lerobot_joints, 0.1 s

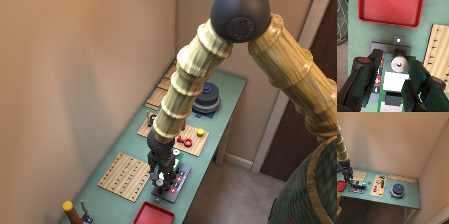R joints 142 -12 15 124 -2 -16 119, 569 -45 151, 0 0 -100, 99 -13 0, 38. Torso joints 731. Base. Camera 280 463 1195, 30 -58 -76, -89 -45 0
{"j1.pos": 141.7, "j2.pos": -12.0, "j3.pos": 15.5, "j4.pos": 124.2, "j5.pos": -2.0, "j6.pos": -15.7, "j7.pos": 118.7, "grip.pos": 34, "t1.pos": 730.6, "forward.pos": 0.0, "left.pos": 0.0, "turn_left.pos": 0.0}

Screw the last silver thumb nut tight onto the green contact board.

{"j1.pos": 146.9, "j2.pos": -10.9, "j3.pos": 16.9, "j4.pos": 126.9, "j5.pos": -0.1, "j6.pos": -18.8, "j7.pos": 117.4, "grip.pos": 45, "t1.pos": 729.5, "forward.pos": 0.1, "left.pos": 0.0, "turn_left.pos": 0.0}
